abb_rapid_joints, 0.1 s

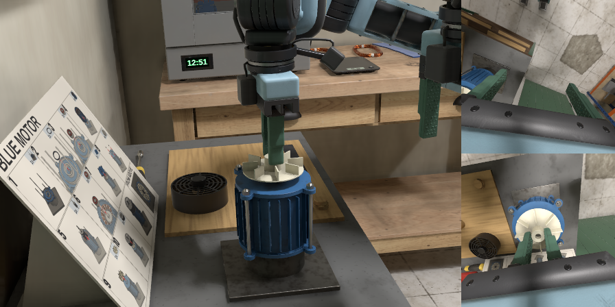R joints 141 12 -99 67 111 -94 61, 581 -59 193, 0 -1 -100, 12 99 -1, 23. L joints 143 36 -82 107 116 -104 75, 431 144 251, 0 0 -100, 0 100 0, 110. Torso joints 379. Base. Camera 837 624 479, -25 -90 -36, -95 29 -6
T_ROB_R: MoveAbsJ [140.8,11.6,-99.2,66.8,111.0,-94.4,61.5], vmax, fine, tool0;
T_ROB_R: g_MoveTo 22.7;
T_ROB_L: MoveAbsJ [143.1,35.7,-82.3,106.5,115.6,-104.4,75.5], vmax, fine, tool0;
T_ROB_L: g_MoveTo 110.0;
Set_torso [378.7];
Set_base [0.0,0.0,0.0];

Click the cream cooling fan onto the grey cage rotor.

T_ROB_R: MoveAbsJ [140.0,11.7,-99.3,67.2,110.5,-93.8,61.5], vmax, fine, tool0;
T_ROB_R: g_MoveTo 0.1;
T_ROB_L: MoveAbsJ [143.0,35.7,-82.4,106.4,115.5,-104.4,75.3], vmax, fine, tool0;
